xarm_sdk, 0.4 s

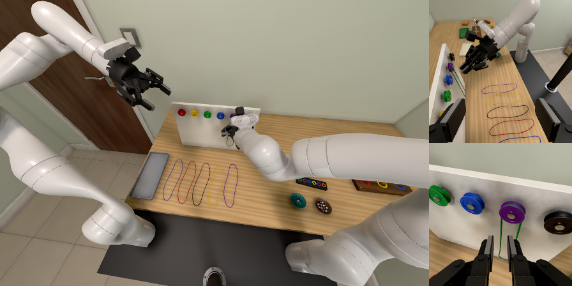R 462 -17 260, 82 25 -52, 29 -96 0, 18. L 389 232 431, -21 -83 -52, -97 24 2, 85. Camera 19 9 700, 62 8 -78, 12 -99 0
right.set_servo_cartesian([461.6, -16.8, 259.8, 179.6, -58.9, 17.4])
right.set_gripper_position(178)
left.set_servo_cartesian([388.6, 232.0, 430.7, 177.4, -58.7, -101.4])
left.set_gripper_position(850)

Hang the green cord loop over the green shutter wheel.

right.set_servo_cartesian([490.7, -9.7, 242.4, 180.4, -59.0, 16.7])
left.set_servo_cartesian([388.7, 231.9, 430.7, 177.4, -58.7, -101.4])
